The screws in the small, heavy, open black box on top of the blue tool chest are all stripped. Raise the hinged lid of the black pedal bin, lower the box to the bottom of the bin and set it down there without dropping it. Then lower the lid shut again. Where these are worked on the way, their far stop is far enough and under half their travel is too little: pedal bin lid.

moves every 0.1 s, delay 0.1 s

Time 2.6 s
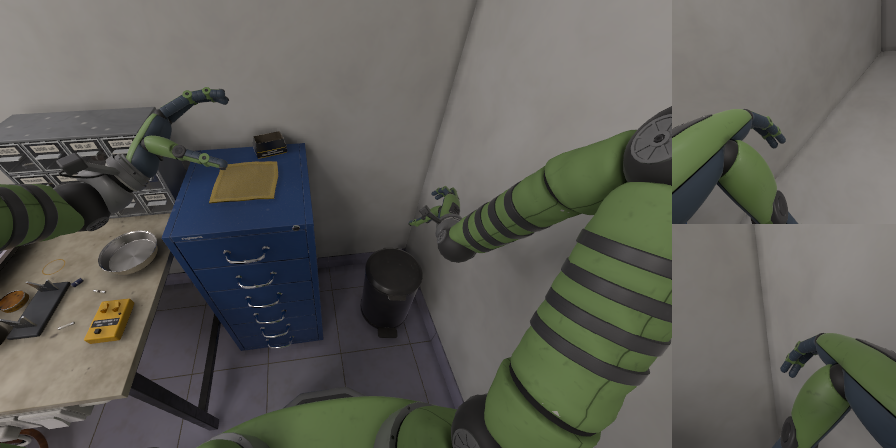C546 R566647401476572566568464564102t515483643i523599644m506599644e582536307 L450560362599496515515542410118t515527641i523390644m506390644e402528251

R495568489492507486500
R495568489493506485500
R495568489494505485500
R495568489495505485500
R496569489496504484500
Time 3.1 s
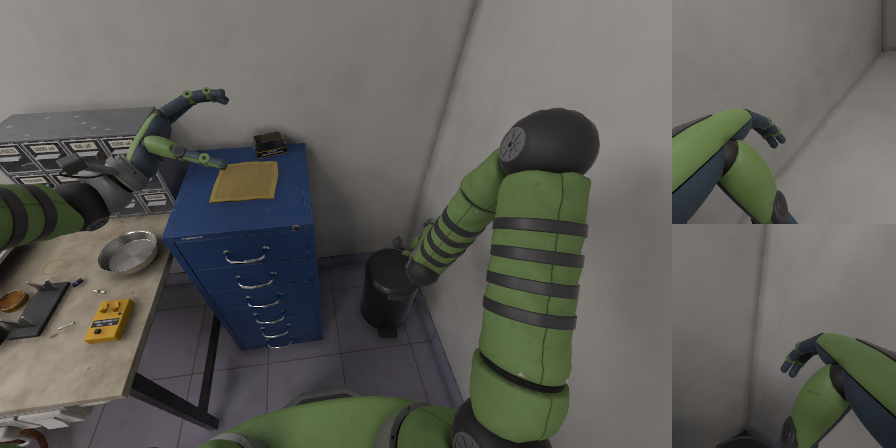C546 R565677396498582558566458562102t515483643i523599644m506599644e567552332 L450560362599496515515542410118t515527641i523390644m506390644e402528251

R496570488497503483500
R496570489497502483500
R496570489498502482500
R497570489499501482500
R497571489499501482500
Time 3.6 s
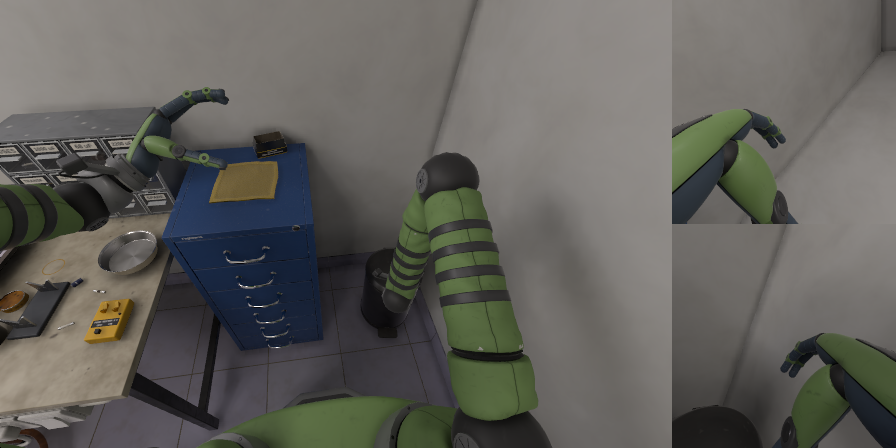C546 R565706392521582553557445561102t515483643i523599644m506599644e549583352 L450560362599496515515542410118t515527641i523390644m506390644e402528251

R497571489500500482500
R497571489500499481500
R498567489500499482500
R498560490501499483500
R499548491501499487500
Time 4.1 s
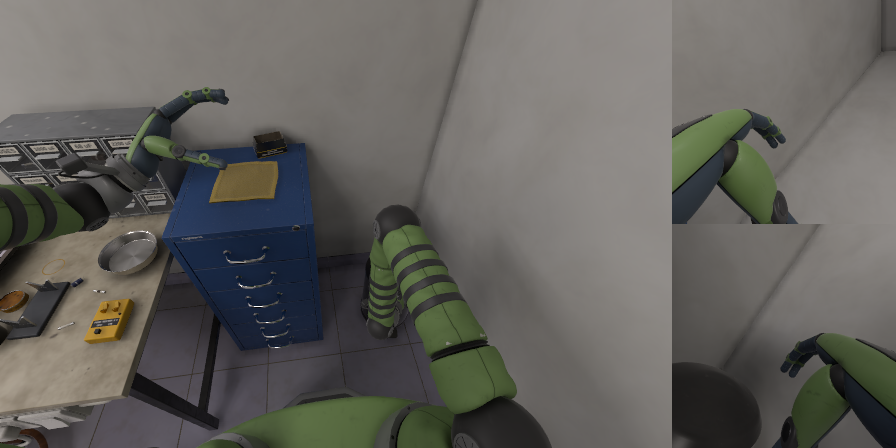C546 R565736387542574553540432562102t515483643i523599644m506599644e534621357 L450560362599496515515542410118t515527641i523390644m506390644e402528251

R499536493501499490500
R499523496500499494500
hold
hold
hold
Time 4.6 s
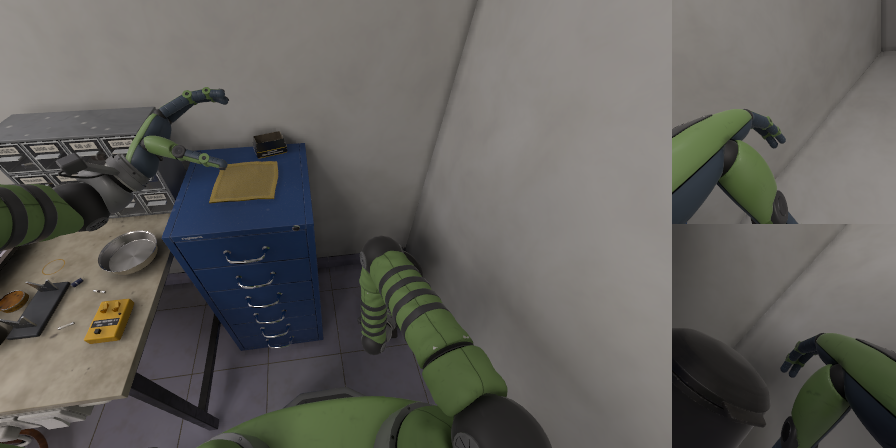C546 R565750385552566554530427561102t515483643i523599644m506599644e528641354 L450560362599496515515542410118t515527641i523390644m506390644e402528251

hold
hold
hold
R501499500
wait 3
R500503504
R500508510
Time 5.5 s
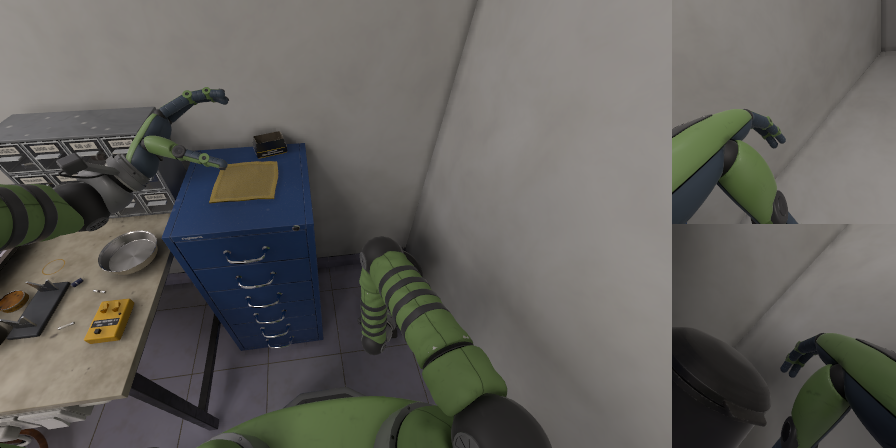C546 R565751385552566554530427561102t515483643i523599644m506599644e529641354 L450560362599496515515542410118t515527641i523390644m506390644e402528251

R500512517
R501513522
R501509524
R501502524
R500491518
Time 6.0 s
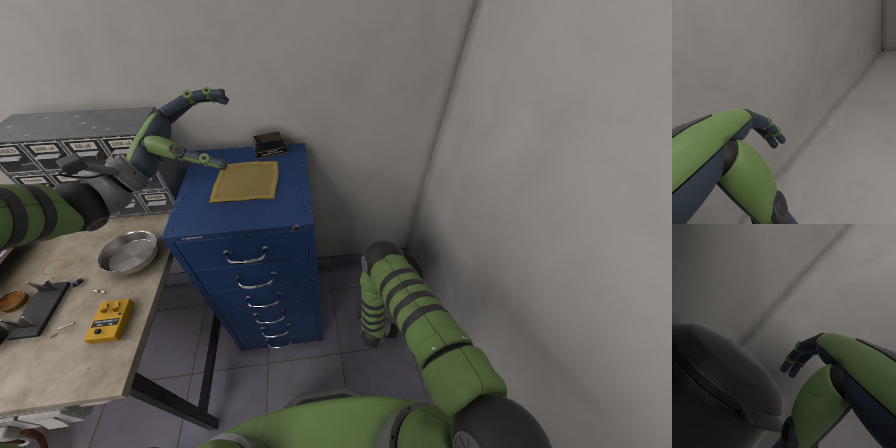C546 R565755393552566554530427561102t515483643i523599644m506599644e530644353 L450560362599496515515542410118t515527641i523390644m506390644e402528251

R500481512
R500474507
R500468506
R500459509500499500500e504459507
R500450513e503449506
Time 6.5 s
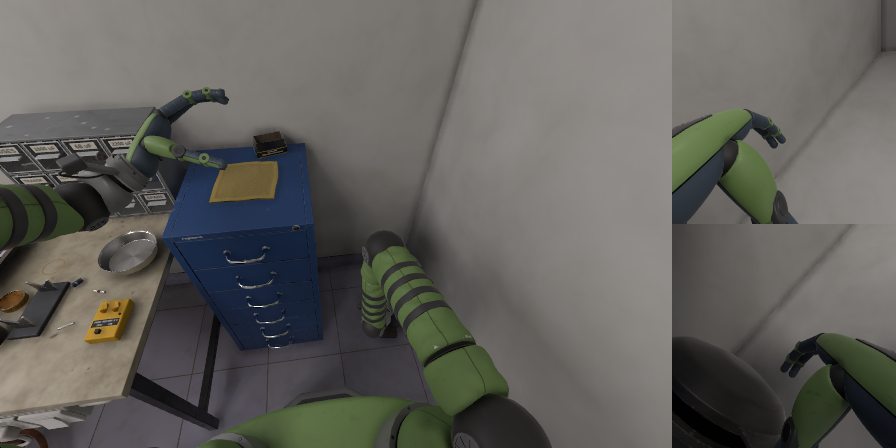C546 R565747398551567554529427562103t514481642i523599644m506599644e530636355 L450560362599496515515542410118t515527641i523390644m506390644e402528251

R501442519500499500500t502502501e505441504 Le500500502
R501437523500498500500
R501436528499498500500
R501436532499498500500t502503501
R501439537499498500500t502504501
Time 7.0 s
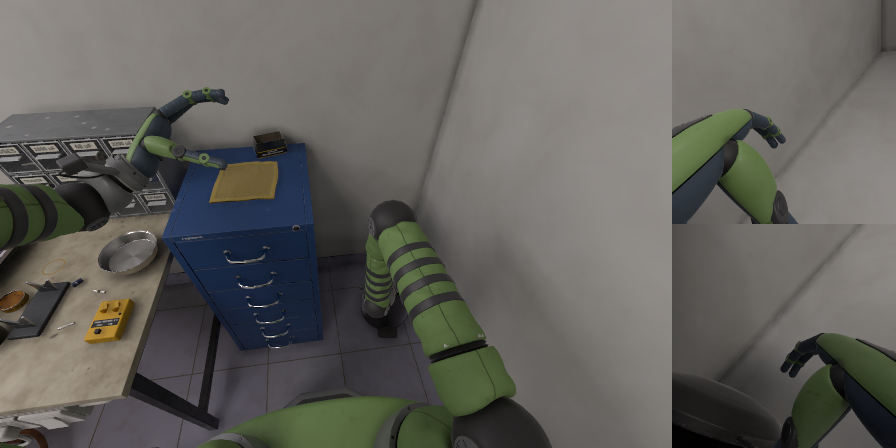C546 R565723406550567554528428564103t515481643i523599644m506599644e531613357 L450560362599496515515542410118t515527641i523390644m506390644e402528251

R501442541500497501500
R501447546500497501500
R502451550500497501500
R501457554499496501500
R501461557499496501500t500502500
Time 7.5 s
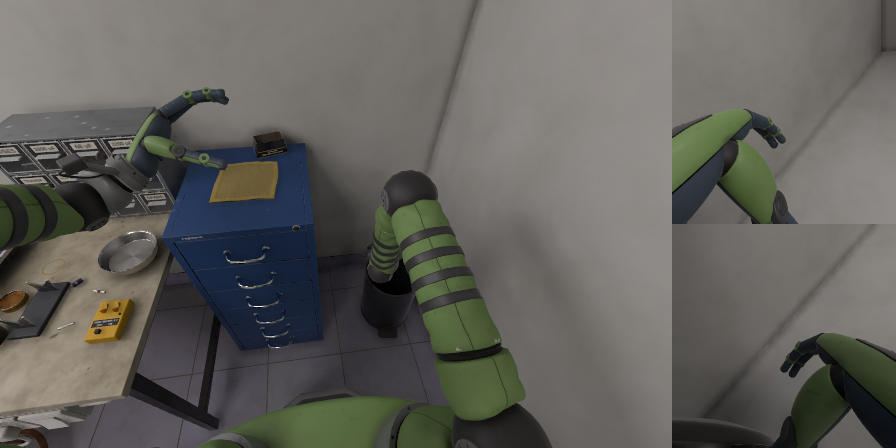C546 R565700425547568556526429565101t516483643i523599644m506599644e536591353 L450560362599496515515542410118t515527641i523390644m506390644e402528251

R502468559499495502500
R502473558500496502500t500501500
R502480553500496502500
R501486546500496501500t499500500
R502491541500497501500
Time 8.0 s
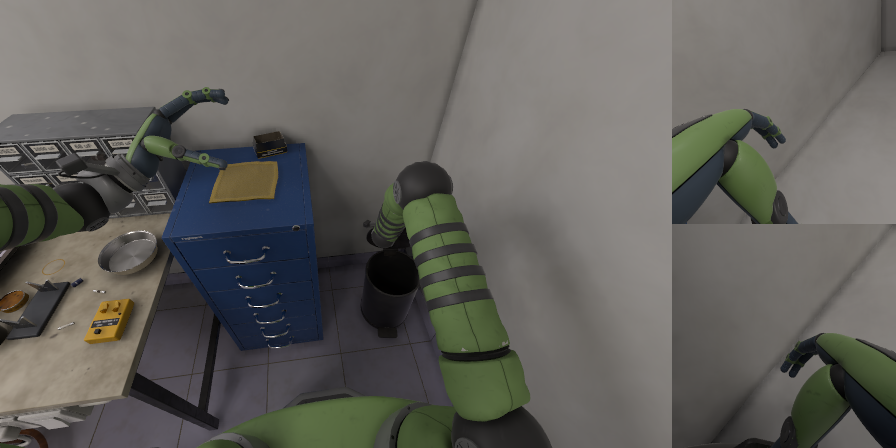C546 R565689449542570557524430568100t516484643i523599644m506599644e541585352 L450560362599496515515542410118t515527641i523390644m506390644e402528251

R502493538500497501500t499500500
R501495532t499499500
R501496525
R500498515501499501500t500499500
hold
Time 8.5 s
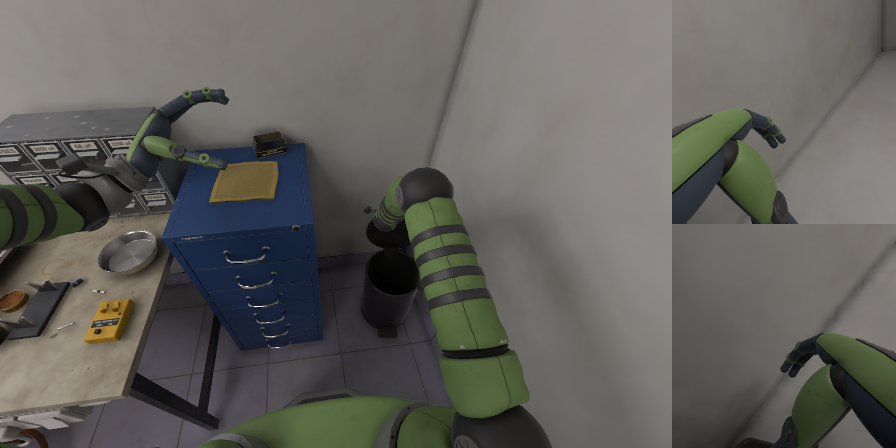C546 R565687463540571558522431569101t515483643i523599644m506599644e543590354 L450560362599496515515542410118t515527641i523390644m506390644e402528251

hold
hold
hold
R501496499 L500497499
R501490499e501492500 L500490499e499492501
R500480499e501483500 L501481499e499483501
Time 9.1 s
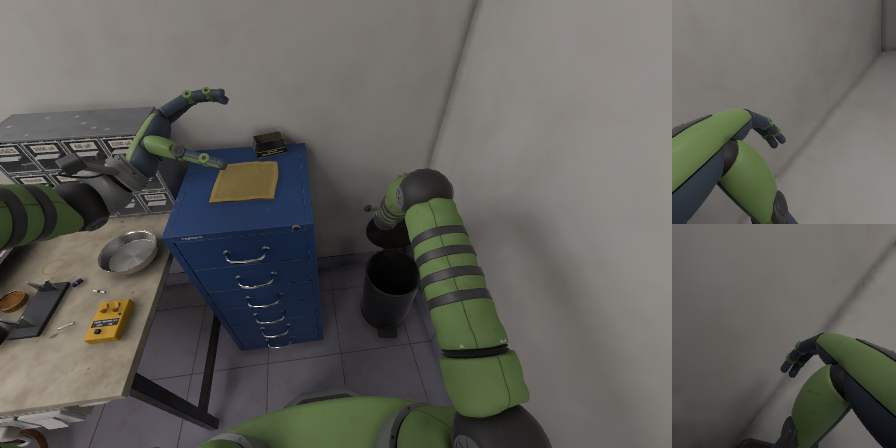C546 R565686465539571559522431569102t515483643i523599644m506599644e543590354 L450560362599496515515542410118t515527641i523390644m506390644e402528251

R500473499e501475500 L501473499e500475501
R500470499e501473500 L501470499e500473501
R501473499e500475501 L501472499e499473502
R501479500e500481501 L500480499e499478503
Le498487503
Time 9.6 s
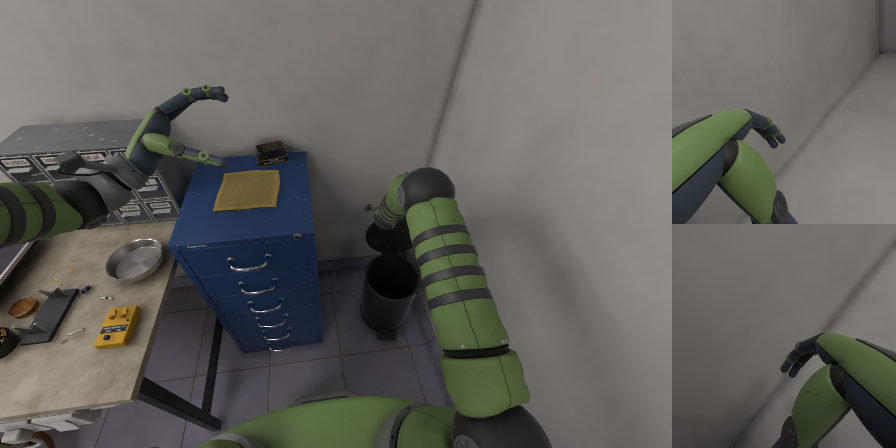C547 R565684464539571559522431569102t515483643i523599644m506599644e544589353 L450558360599496515515542410118t515527641i523390644m506390644e403527248

hold
R500499499
hold
hold
hold
R500491497
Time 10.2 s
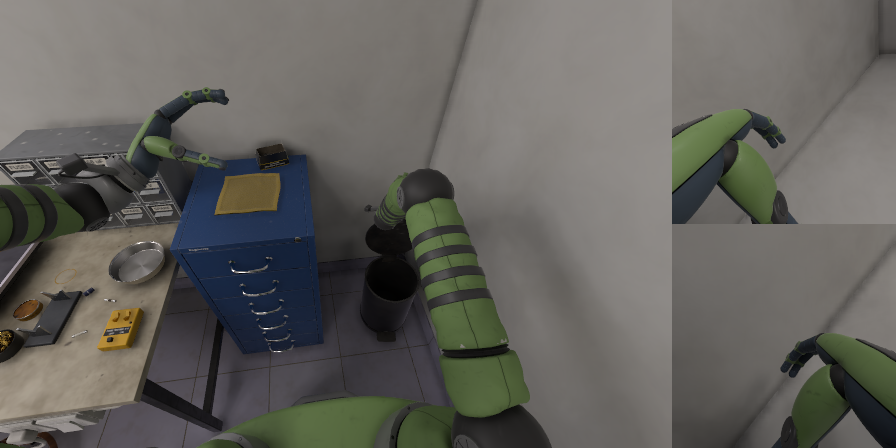C547 R570687462540571559523431568102t515483643i523599644m506599644e548590352 L454560360599496514514542410118t515527641i523390644m506390644e405528249

R500483495t500497500i500503500m500503500
R497470492499499500500t500493499i500509500m500509500
R492461489498498501500t500491498i500510500m500511500
R479453490495494505500t500493498
R466452492491490508500
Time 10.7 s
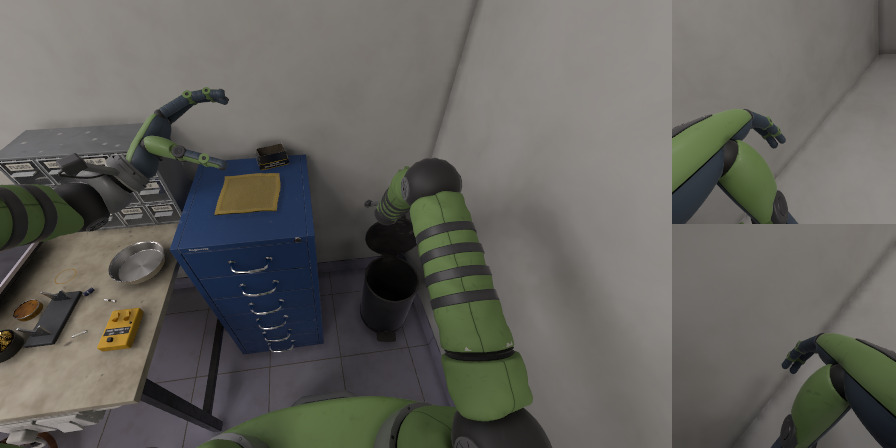C547 R568677459538572558522432569118t515475642i523609644m506609644e548583349 L454560360599496514514542410118t515527641i523390644m506390644e405528249

R455453496489487511500
R449455497487485512500
R447457498487485512500
R446458499486484512500
R445459500487485512500
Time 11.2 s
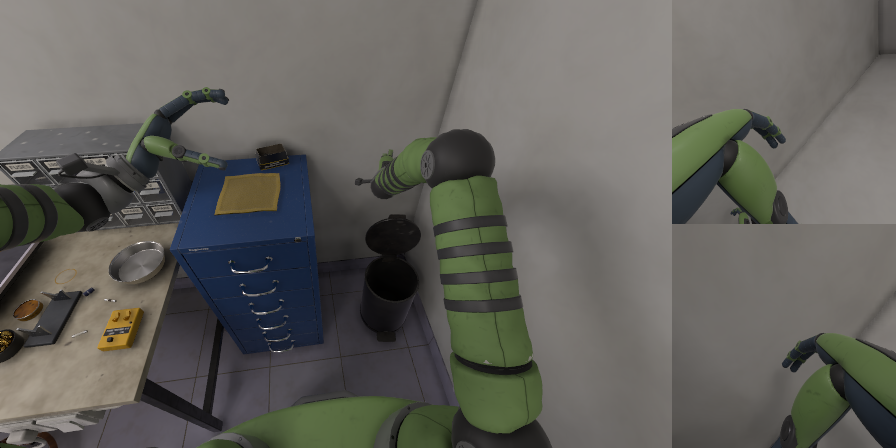C547 R548659458516585550517447583118t515472641i523610644m506611644e551563339 L454560360599496514514542410118t515527641i523390644m506390644e405528249

R444461500488485512500
R442464499489487512500
R441467499490488512500
R439469500492489511500
R437470500494490511500
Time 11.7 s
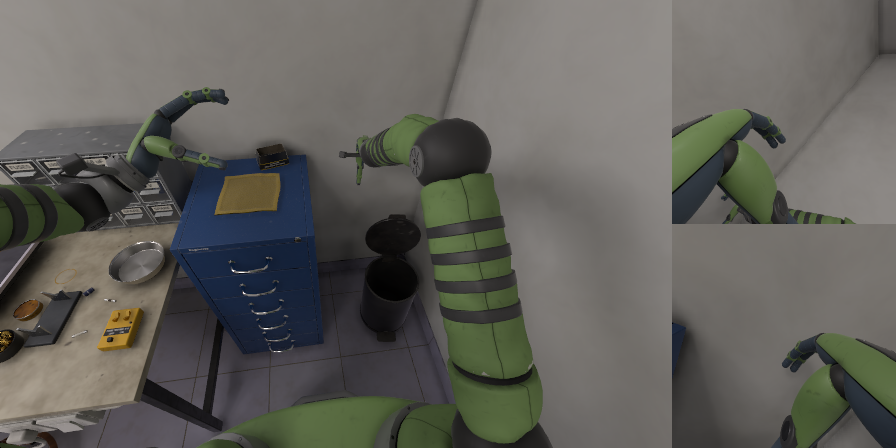C547 R523645457492593536507465593118t515472641i523610644m506611644e544555332 L454560360599496514514542410118t515527641i523390644m506390644e405528249

R435472499495491510500
R435475499495493509500
R435478499495494508500
R435480499496495508500
R435482498497496508500
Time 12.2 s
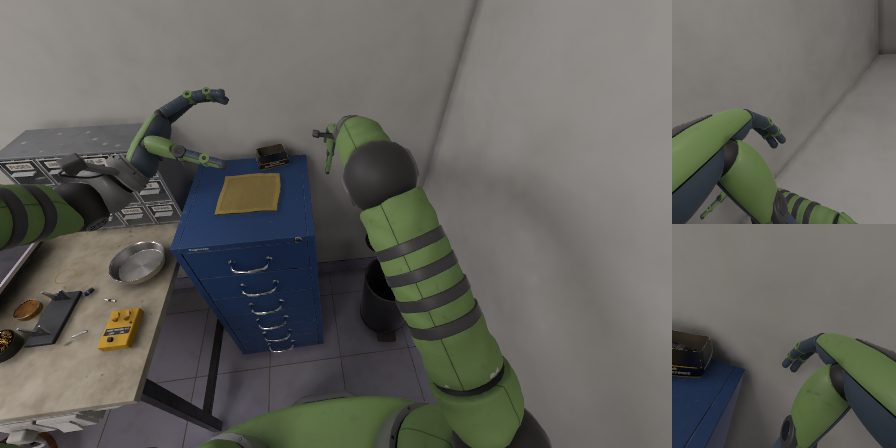C547 R494634457475593526500473596118t515472641i523610644m506611644e520561327 L454560360599496514514542410118t515527641i523390644m506390644e405528249

R434484498498496508500
R434486499499497507500e472526501
R433487499499497507500e473530502
R433487498499498507500e475533504
R434488498499498507500e480535506
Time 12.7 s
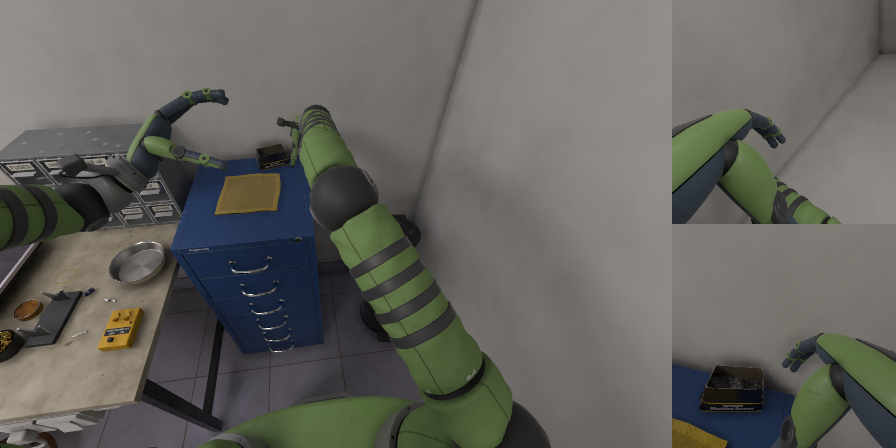C547 R466628457465591522498476597118t515472641i523610644m506611644e507571327 L454560360599496514514542410118t515527641i523390644m506390644e405528249

R440489499500499507500
R447490499500499506500 L502498499
R460493499500499505500
R472494498500499504500
R485496498
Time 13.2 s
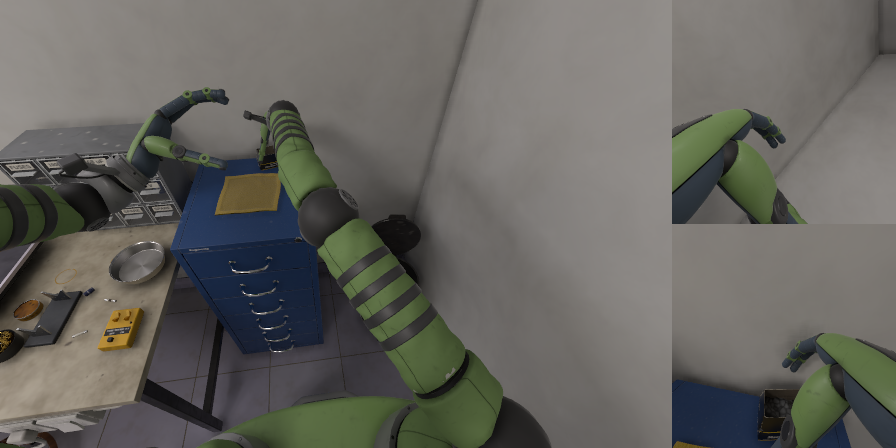C547 R442624456457588520498477597118t515472641i523610644m506611644e501584330 L454560360599496514514542410118t515527641i523390644m506390644e406528249

hold
hold
hold
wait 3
R503498499
hold
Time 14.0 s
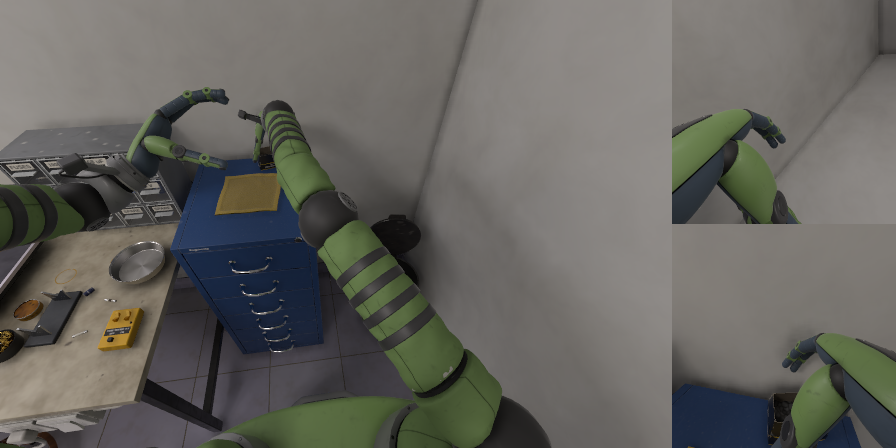C547 R439624456456587520498476597118t515472641i523610644m506611644e501587331 L454560360599496514514542410118t515527641i523390644m506390644e406528249

hold
hold
R499505501
R497512503500500499500
R494523506
R492530508
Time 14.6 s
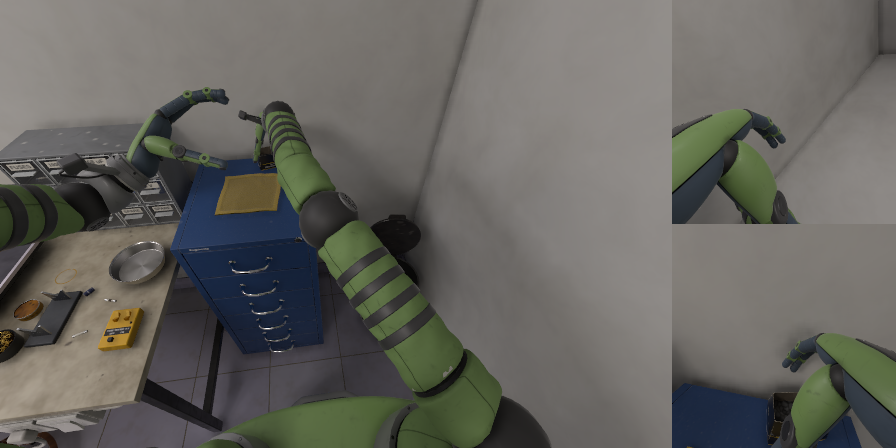C547 R439625457456587520498477597118t515472641i523610644m506611644e501588332 L454560360599496514514542410118t515527641i523390644m506390644e406528249

R493533506500499499500
R497533504
R500528500
R504523497
R509514493
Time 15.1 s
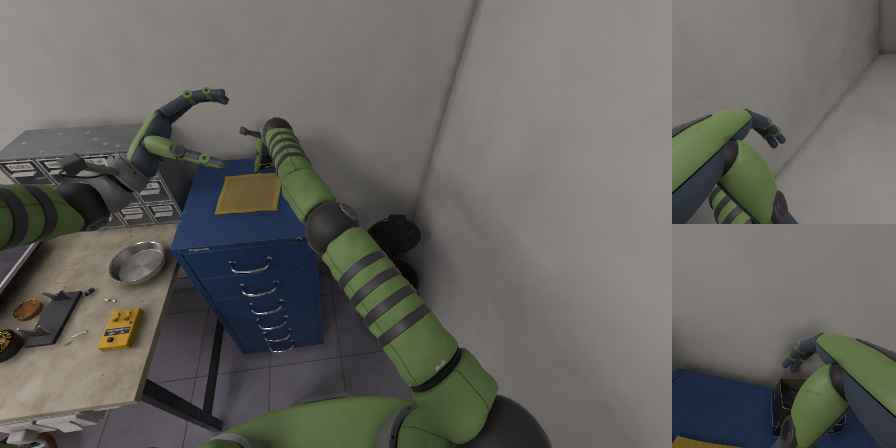C547 R437639459457588520497477597118t515472641i523610644m506611644e503598336 L454560360599496514514542410118t515527641i523390644m506390644e406528249

R514506491
R517501489m500498500e492475484
R518500488m499497500e495475486
R516499491500499498500m499496500e498482491
R515499495500498496500e503489498
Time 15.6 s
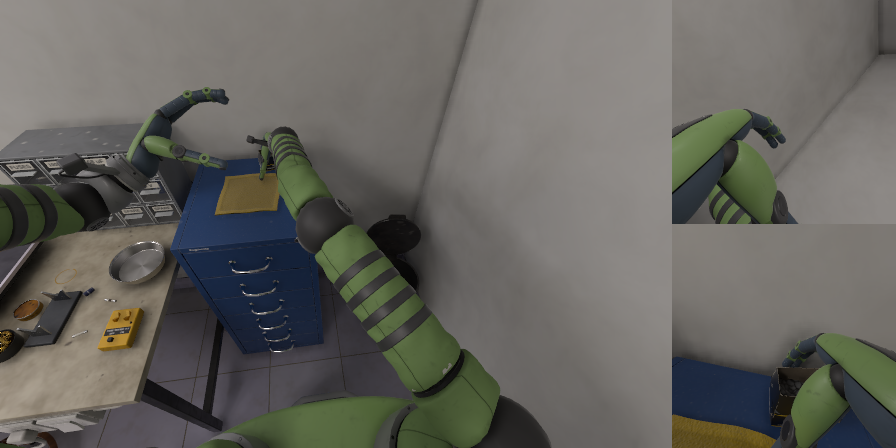C547 R441642456457588520496476597118t515472641i523610644m507613643e499590331 L454560360599496514514542410118t515527641i523390644m506390644e406528249

R514499501501495492500m499496500 L501499499
R515499505501492489500
R516498509502489486500m499496501
R517498511502487484500
R515498511502487485500m499500500
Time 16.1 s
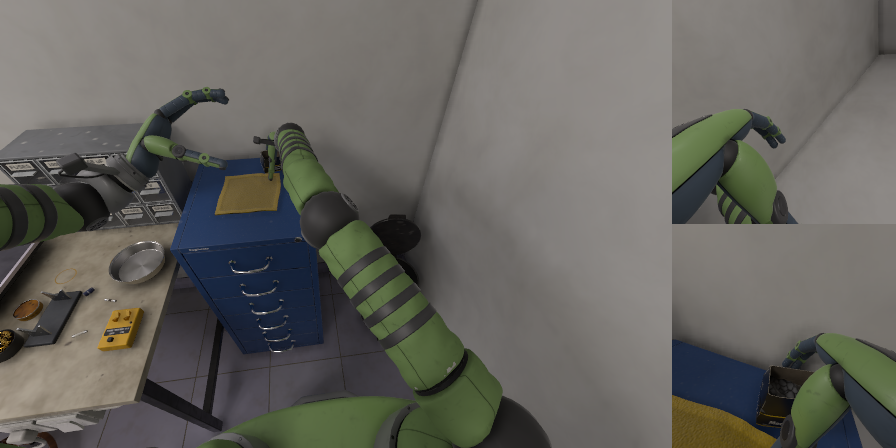C547 R447643457466592518486476596118t515472641i523610644m506609644e502589333 L454560360599496514514542410118t515527641i523390644m506390644e406528249

R514499509501489486500m500502500
R511500506501491490500
R508499504501494493500m501502500
R505499502501496496500
hold
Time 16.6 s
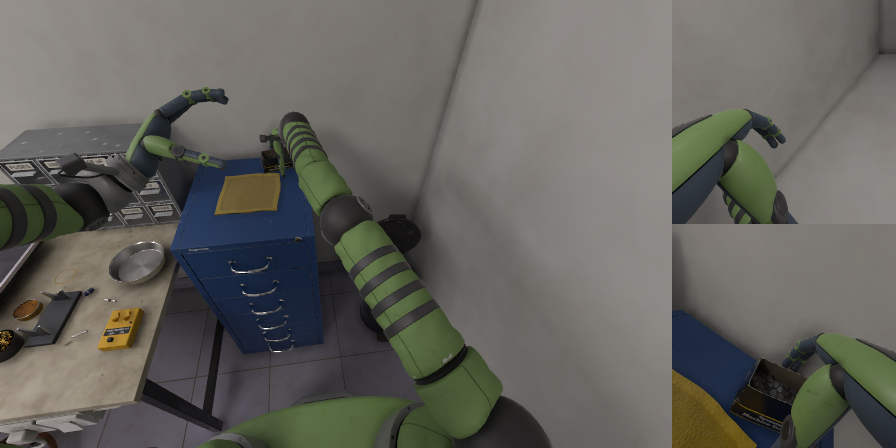C547 R453643461481597515467479592118t515472641i523610644m506610644e510598341 L454560360599496514514542410118t515527641i523390644m506390644e406528249

hold
hold
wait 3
R501500498
hold
hold
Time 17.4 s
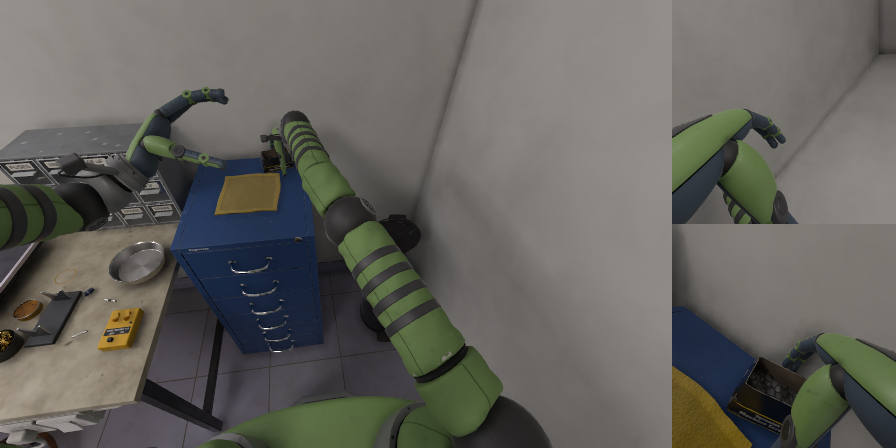C547 R454643461483597515465479591118t515472641i523610644m506611644e511600343 L454560360599496514514542410118t515527641i523390644m506390644e406528249

hold
R501499498499500502500t501503501i500497500m500497500
R501498499498501504500t501505502i500495500m500495500
R500499499498501507500t500505502
R500499500498501508500t500508501i500496500m500495500
R499499499498500509500t500506501i500496500m500495500
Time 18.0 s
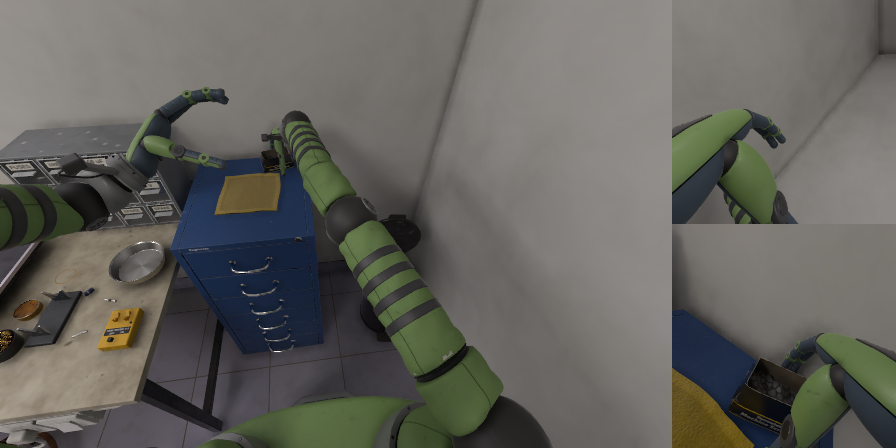C547 R453643461479597514466480592115t515476642i523606644m506606644e512600343 L454560360599496514514542410118t515527641i523390644m506390644e406528249

R499498500497501509500t500504500i500496500m500495500
R500499500497501509500t500504501i500496500m500495500
R499499500497501509500t500503502i500496500m500495500
R499499500498500508500i500496500m500495500
R499499500498500507500t500501499i500496500m500495500
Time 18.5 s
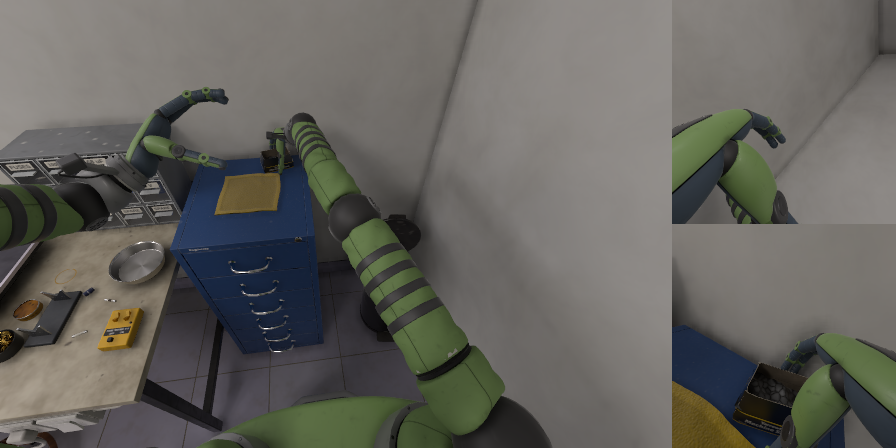C547 R452643461467594510470479593100t515484644i523600644m506599644e514599344 L454560360599496514514542410118t515527641i523390644m506390644e406528249

Rt500499498i500495500m500495500
Rt500500499i500495500m500495500
R501499498500500501500t499500501i500495500m500495500
Rt500503499i500495500m500495500
Rt500506499i500495500m500500499
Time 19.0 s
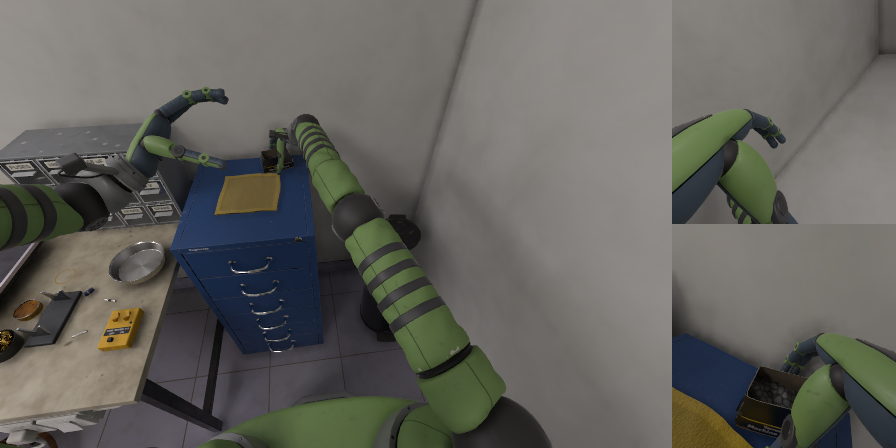C547 R451643462461592509471479593093t515484644i523593644m506592644e515600345 L454560360599496514514542410118t515527641i523390644m506390644e406528249

Rt500507498i500501500m500501500
Rt500507500
Rt500505501
Rt500505501
hold
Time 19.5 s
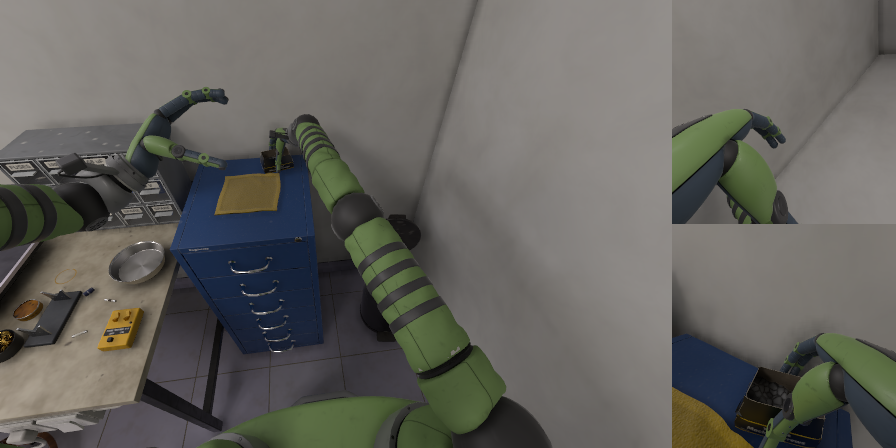C547 R451643462461592509471479593086t515492643i523592644m506592644e515599344 L454560360599496514514542410118t515527641i523390644m506390644e406528249

Rt500504501
Rt500501500
Rt500506502i500495500m500497500
Rt500516503i499488499m500494499
Rt500528504i499482498m500490498
Rt501529503i499482498m500490498
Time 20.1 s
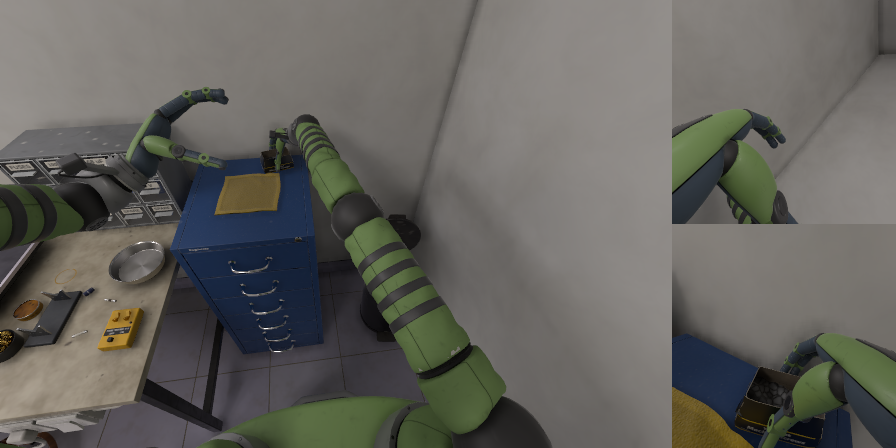C547 R451643462461592509471479593077t515498645i523589644m506590644e515599344 L454560360599496514514542410118t515527641i523390644m506390644e406528249

Rt501530503i499478497m500486498
Rt502528503i499477497
hold
Rt502526502
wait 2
R501491496
R503484494
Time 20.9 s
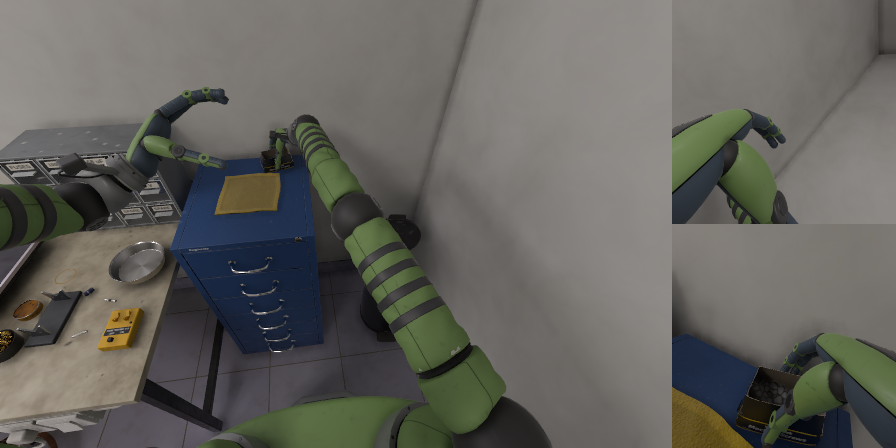C547 R451643462461592509471479593070t514504647i523589644m506590644e515599344 L454560360599496514514542410118t515527641i523390644m506390644e406528249

R507474490
R515468488500498501500
R532472488500496501500t503524502i498477497e508456488
R549482490500493501500e520457493
R562492491501491501500
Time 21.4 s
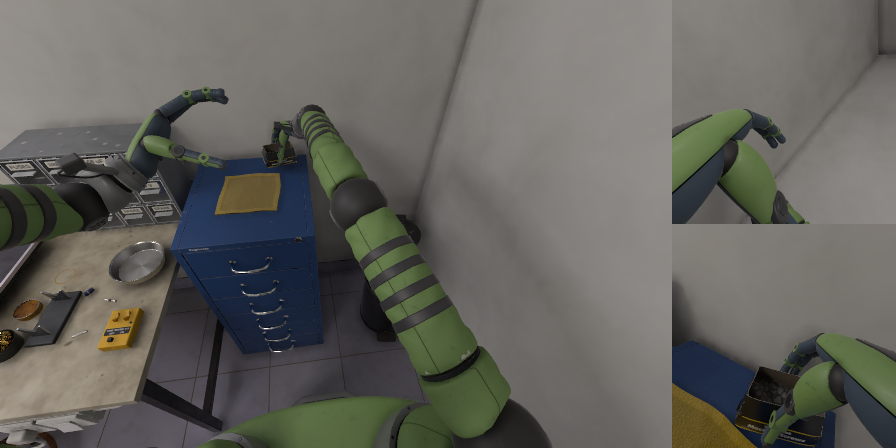C547 R457634458460591507469479593070t515504647i523589644m506590644e515587340 L454560360599496514514542410118t515527641i523390644m506390644e406527249

R568497491501490501500
R571499491501489501500
R572500492501489501500
R572502491501488501500e545488508
R571505491500488501500
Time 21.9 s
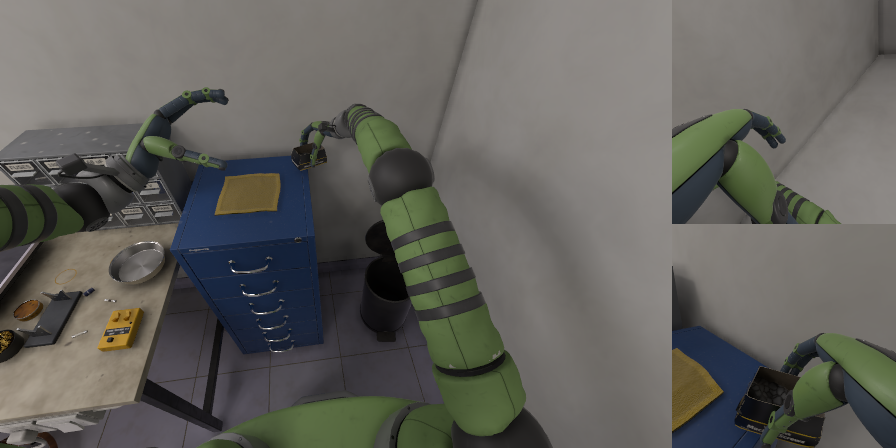C547 R485634455458591503456477587070t515504647i523588644m506589644e531572340 L454560360599496514514542410118t515527641i523390644m506390644e405528249

R569512489500487500500
R568519488500487500500
R563527486501486500500
R558534484501486500500
R551542482501485499500e529522514
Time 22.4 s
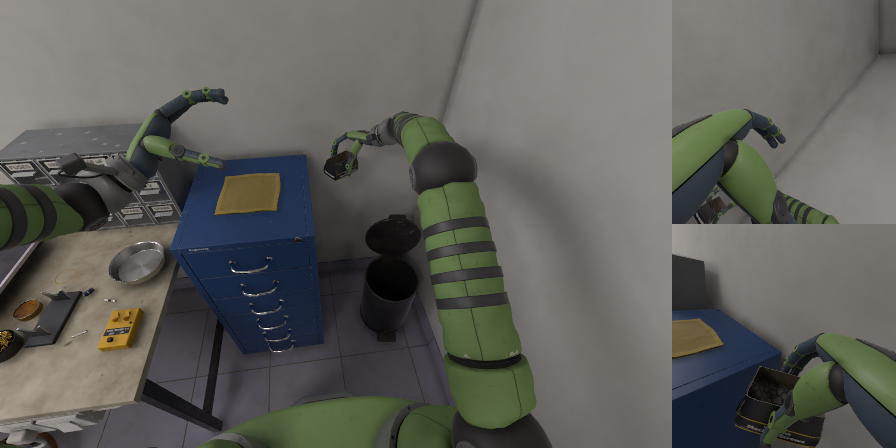C547 R513642450458591496440476577070t515504647i523588644m506589644e549571344 L454560360599496514514542410118t515527641i523390644m506390644e405528249

R546547482501485498500e524527515
R538553481501485498500e519530515
R532557480501485498500
R526559480501486497500
R522562480501486497500
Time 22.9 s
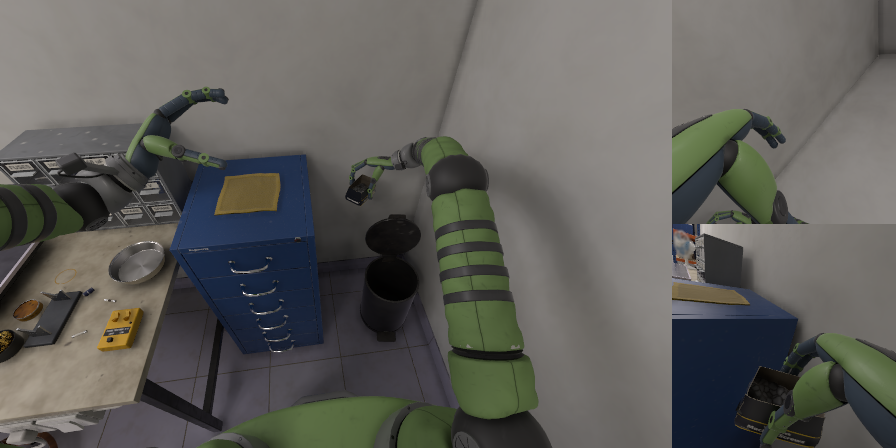C547 R530665442463592488425477562070t515504647i523588644m506589644e559581349 L454560360599496514514542410118t515527641i523390644m506390644e405527249

R519562480501487497500
R518563479501487496500t501524501e506539512
R518563480501487496500
R518563480501487495500
R520562481502487494500
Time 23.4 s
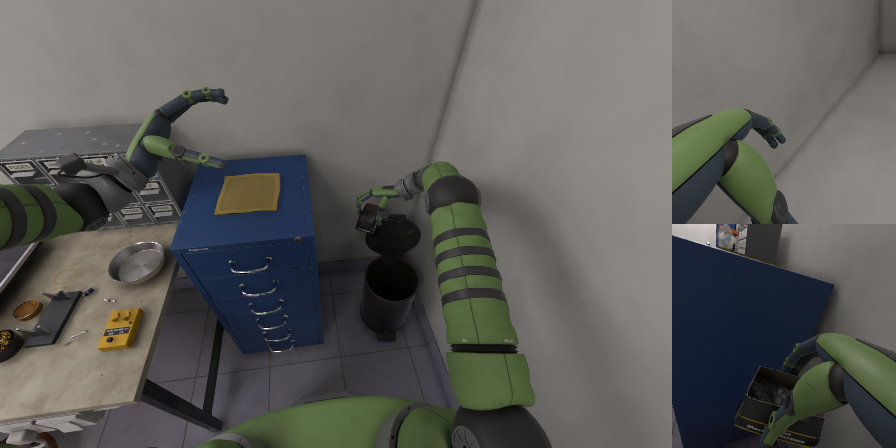C547 R538692433471594483413481545071t515503647i523588644m506589644e563596354 L454560360599496514514542410118t515527641i523390644m506390644e405527249

R521561481503487492500
R524560481504488490500e499535505
R526558482504488488500
R530554484505489485500
R533549486507490482500
